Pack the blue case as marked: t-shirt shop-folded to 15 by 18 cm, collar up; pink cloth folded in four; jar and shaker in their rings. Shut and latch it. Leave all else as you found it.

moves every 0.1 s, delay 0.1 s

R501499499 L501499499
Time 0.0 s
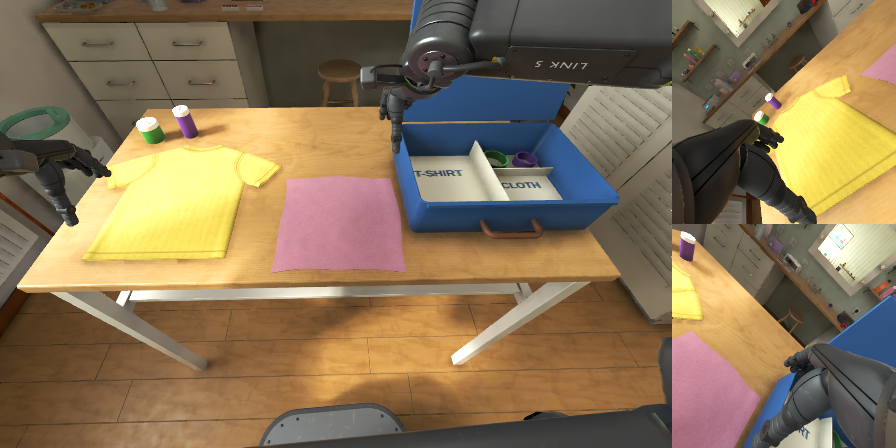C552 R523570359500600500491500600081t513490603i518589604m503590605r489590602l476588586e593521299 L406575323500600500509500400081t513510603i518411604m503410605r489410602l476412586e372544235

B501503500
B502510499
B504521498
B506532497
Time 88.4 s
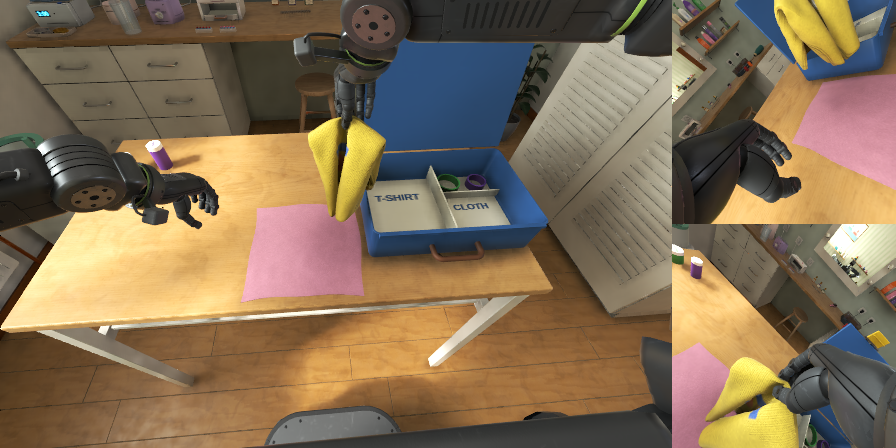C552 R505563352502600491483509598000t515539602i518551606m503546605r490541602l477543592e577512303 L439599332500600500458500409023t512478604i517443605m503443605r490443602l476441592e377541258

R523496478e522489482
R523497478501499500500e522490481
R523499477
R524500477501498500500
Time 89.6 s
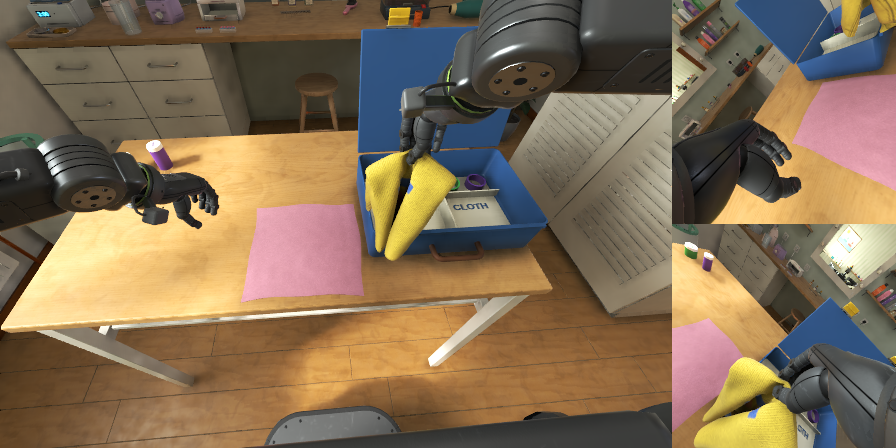C552 R528564331500600496479504598000t515539602i518551606m503546605r490541602l477543592e604514285 L439599333500600500458500409023t512478604i517443605m503443605r490443602l476441592e377541259

R523507486
R525512488
R526516490500501500500
R525520491500502500500
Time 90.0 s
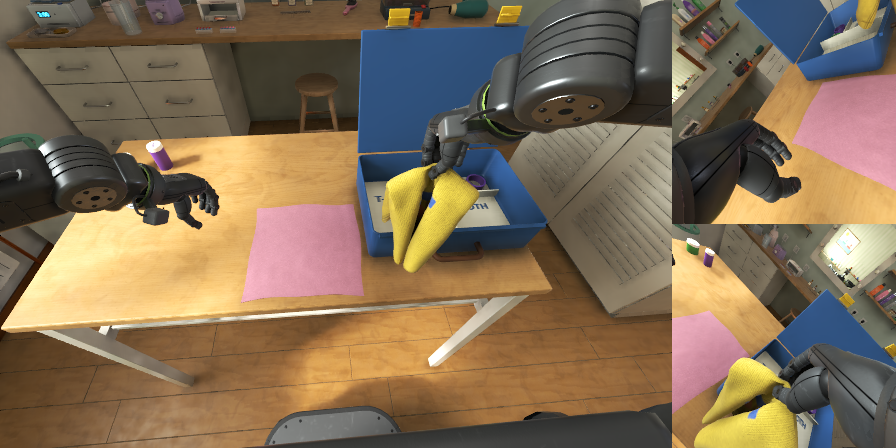C552 R536567327500600497478503598000t515539602i518551606m503546605r490541602l477543592e612519279 L439599333500600500458500409023t512478604i517443605m503443605r490443602l476441592e377541259

R522523493500503500500
R515524496499503499500
R509523501498503499500
R503523508497503499500
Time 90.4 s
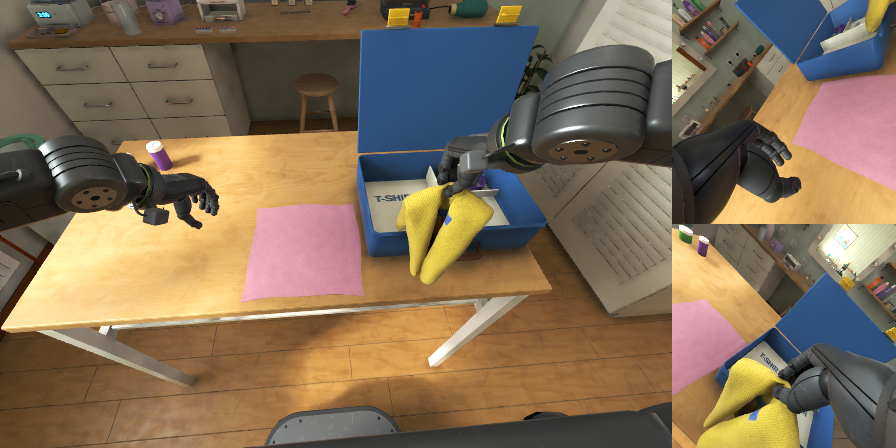C552 R543575325500600496481503598000t515539602i518551606m503546605r490541602l477543592e618527274 L439599333500600500459500409023t512478604i517443605m503443605r490443602l476441592e377541259

R500522515497503499500
R498522521497503499500
R498522524497504500500
R498523524497503500500
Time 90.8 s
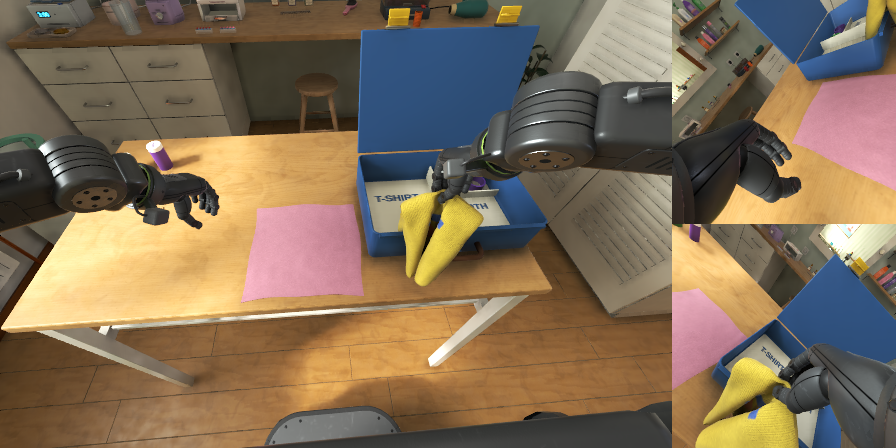C552 R543583330501600492485508599000t515539602i518551606m503546605r490541602l477543592e616528278 L439599333500600500459500409023t512478604i517443605m503443605r490443602l476441592e377541259

R498523522497503500500
R498523520497502500500
R499523519
R499523518498501500500
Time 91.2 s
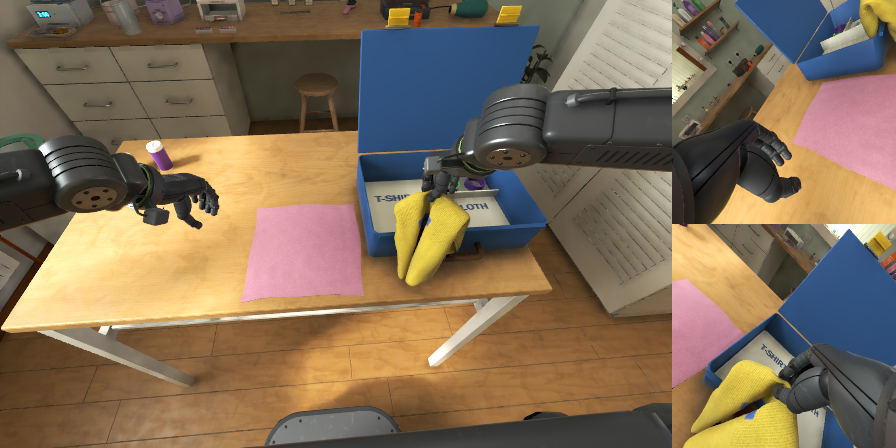C552 R542591338501599488488512599000t515539602i518551606m503546605r490541602l477543592e612529285 L439599333500600500459500409023t512478604i517443605m503443605r490443602l476441592e377541259

R499523517498501499500
R499522515498501499500e488503515
R499520514498501500500e489503513
R499517512
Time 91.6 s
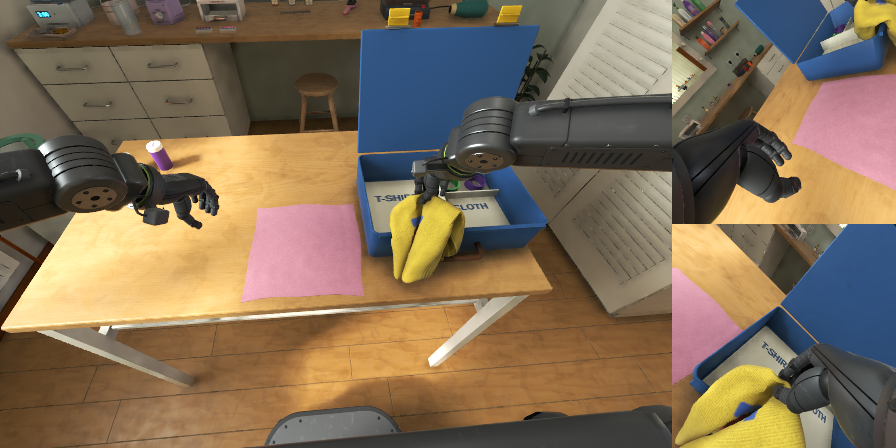C552 R542599344502599485489515598000t515539602i518551606m503546605r490541602l477543592e608531290 L439599333500600500459500409023t512478604i517443605m503443605r490443602l476441592e377541259

R499515509499500500500
R500512507499500500500
R500509506
R500507504
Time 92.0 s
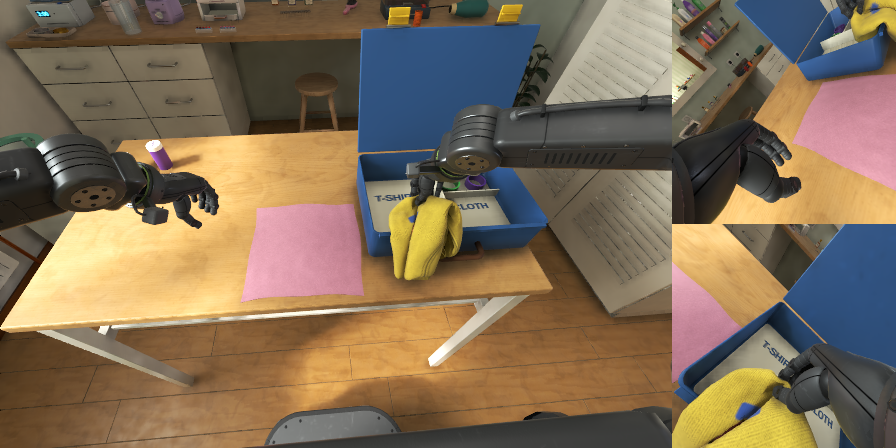C552 R542603347501599483490517598000t515539602i518551606m503546605r490541602l477543592e606532293 L439598333500600500459500409023t512478604i517443605m503443605r490443602l476441592e377541258

R500505503
hold
hold
hold
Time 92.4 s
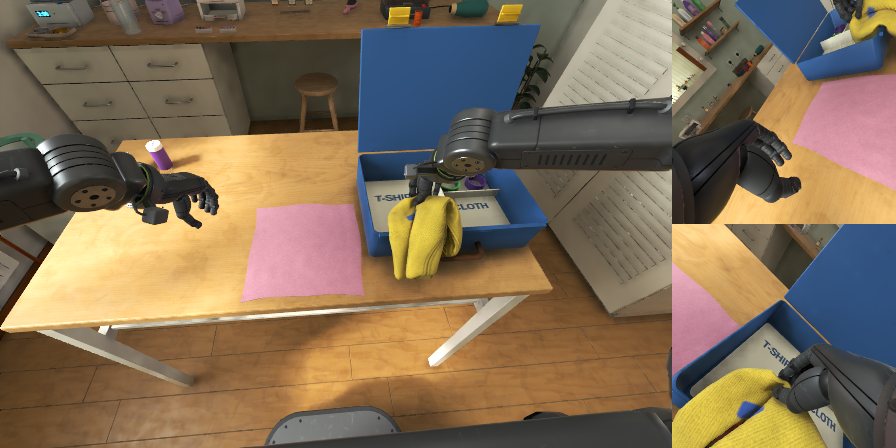C552 R542605348501599483490517598000t515539602i518551606m503546605r490541602l477543592e605533295 L439598333500600500459500409023t512478604i517443605m503443605r490443602l476441592e377541258

hold
hold
hold
R499499498
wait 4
R501501500
R500502502499500500500
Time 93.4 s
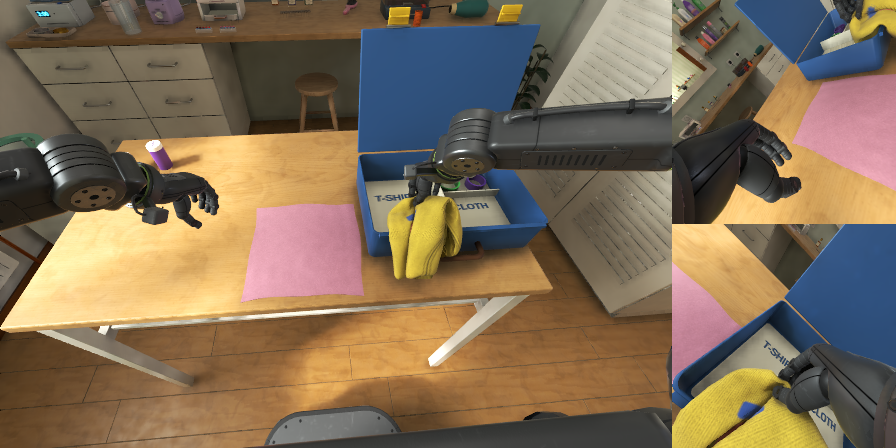C552 R541605348501599483490517598000t515539602i518551606m503546605r490541602l477543592e605533295 L439598333500600500459500409023t512478604i517443605m503443605r490443602l476441592e377541258

R500504505
R500506507
R500509510498500500500
R499511512
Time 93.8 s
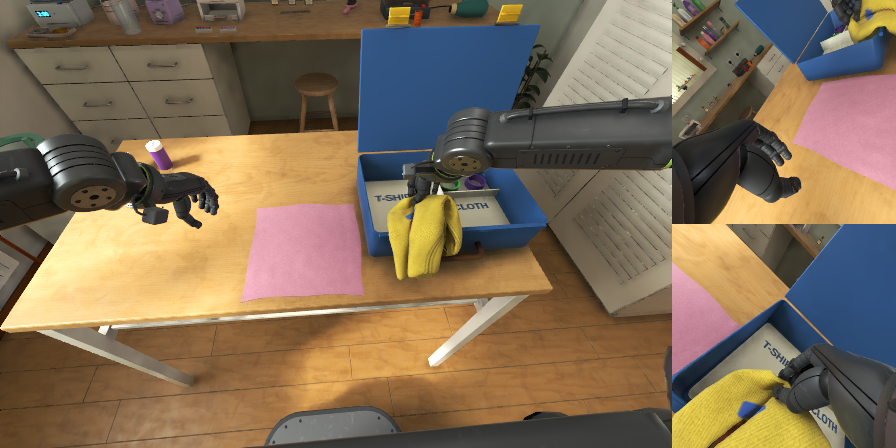C552 R541606350501598482490518598000t515539602i518551606m503546605r490541602l477543592e604533296 L439598333500600500459500409023t512478604i517443605m503443605r490443602l476441592e377541258

R499511514498500500500
R499512514498501499500
R499511514498500499500
R499512515498500500500
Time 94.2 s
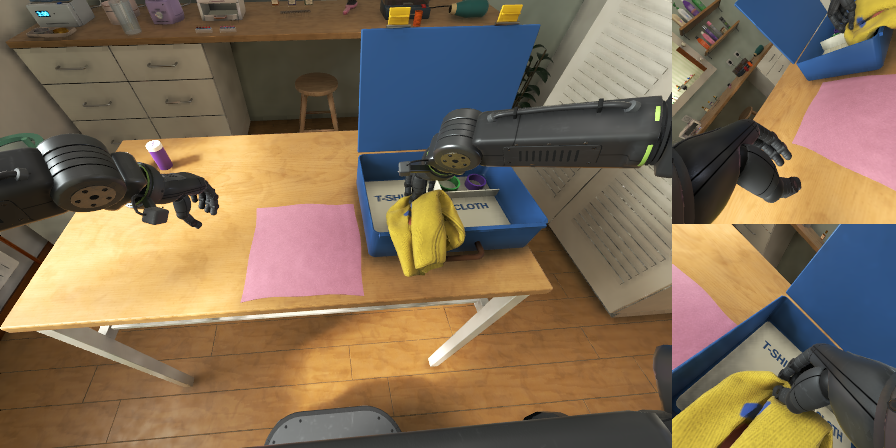C552 R541610354502598479490521597000t515539602i518551606m503546605r490541602l477543592e600535299 L439598333500600500459500409023t512478604i517443605m503443605r490443602l476441592e377541258

R499511515498500500500
R499511515498500500500e487506511
R499511515e486504511
R499511515
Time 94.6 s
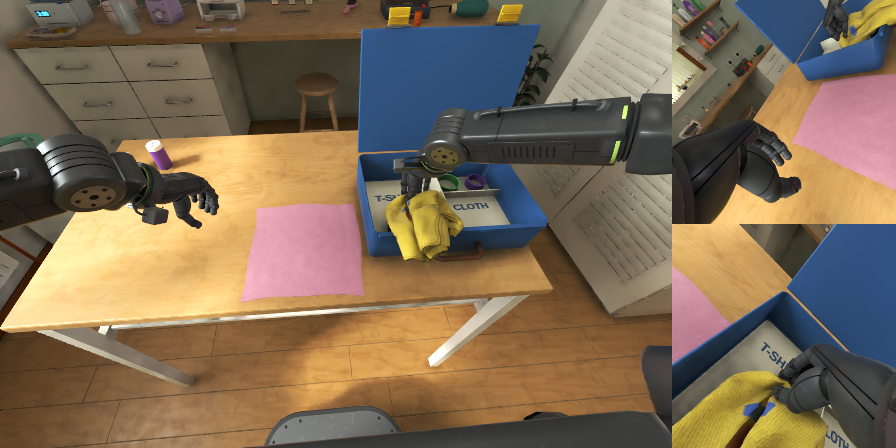C552 R540614359502597476490524597000t515539602i518551606m503546605r490541602l477543592e596537302 L439598332500600500459500409023t512478604i517443605m503443605r490443602l476441592e377541258

R499511515500500500500
R500510516
R499510516499500500500
R499509516
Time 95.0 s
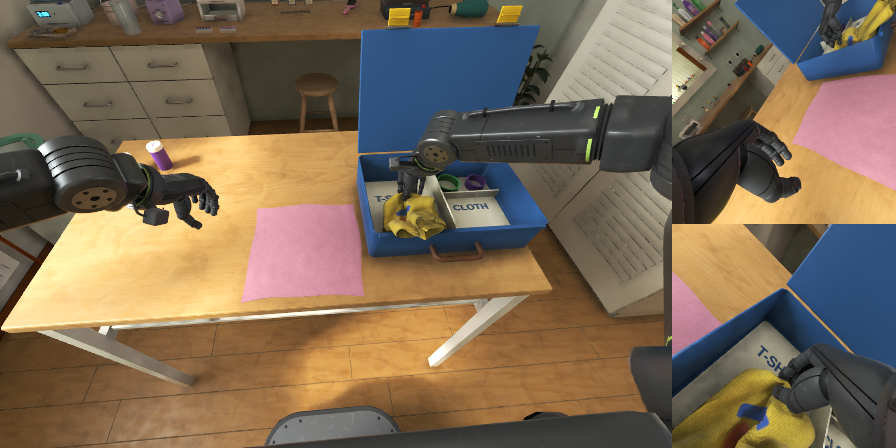C552 R540619365502597475490525596000t515539602i518551606m503546605r490541602l477543592e592540305 L439599332500600500459500409023t512478604i517443605m503443605r490443602l476441592e377541258

R499508516
R499507517
R499507517
R499506517
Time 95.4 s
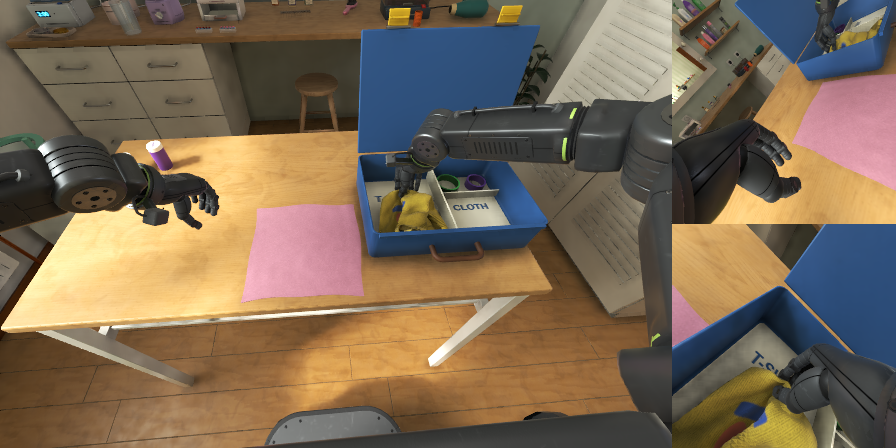C552 R539622371502597474490526596000t515539602i518551606m503546605r490541602l477543592e588543308 L439599332500600500459500409023t512478604i517443605m503443605r490443602l476441592e377541258

R499505515
R499503513
R500502509
R500502506
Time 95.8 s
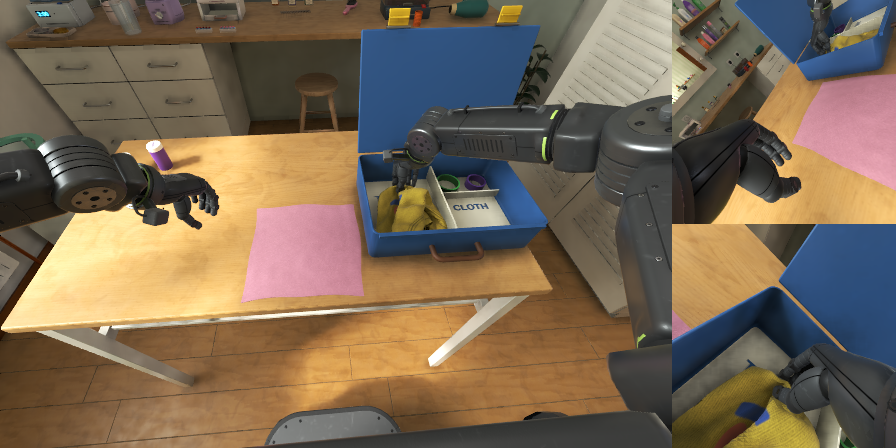C552 R539624376502597474490526596000t515539602i518551606m503546605r490541602l477543592e584546310 L439599332500600500459500409023t512478604i517443605m503443605r490443602l476441592e377541258

hold
hold
hold
hold
R501500500503500500500
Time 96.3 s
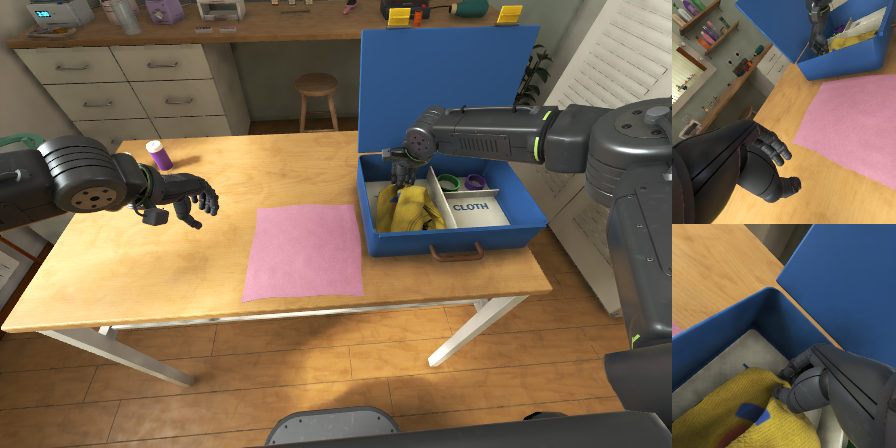C552 R539624378502597475490526596000t515539602i518551606m503546605r490541602l477543592e583547311 L439599332500600500459500409023t512478604i517443605m503443605r490443602l476441592e377541258

R501500502505500500500
R501501503508501501500
R500501504509500501500
R500502503510500501500
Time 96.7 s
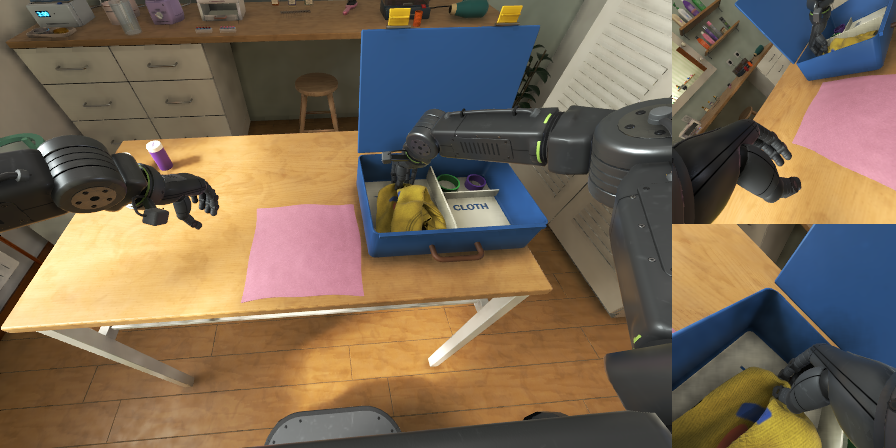C552 R539625379502598480490520598000t515539602i518551606m503546605r490541602l477543592e584547311 L439599332500600500459500409023t512478604i517443605m503443605r490443602l476441592e377541258

R500501503509500501500
R500501502507500501500t500512494i499485495m500496498r500502500l499501500
R500500501505500501500t498500500i499492498m500500499r500506500l500504500
R500500500504500501500t497491502i499497499m500503500r500507500l499507500
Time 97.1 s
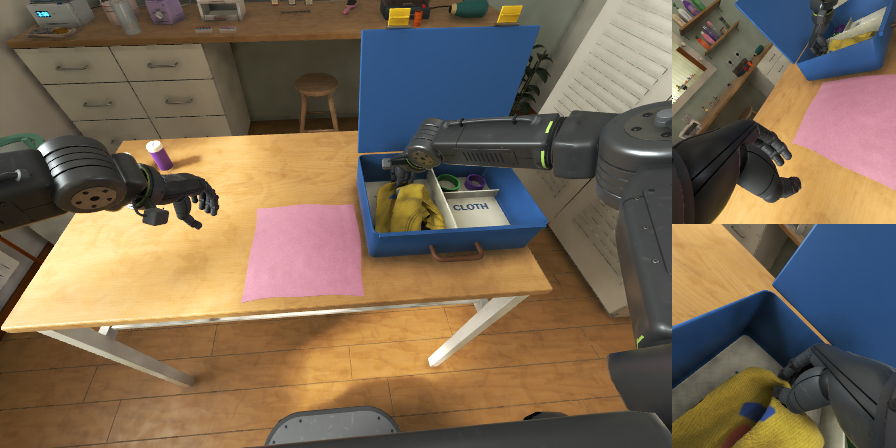C552 R539625381501599490490510599000t515539602i519551606m503546605r490542602l477544592e585547310 L439599332500600500459500409023t512478604i517443605m503443605r490443602l476441592e377541258

R500500499504500500500t497490502i499498499r500506500l500506500
R501500499504500500500t498489502i499501499m500505501r500505500l500505500
R501500500504500500500m500503501l500504500
R501500500504500501500t500496500i500504500m500503500r500504500l500504500
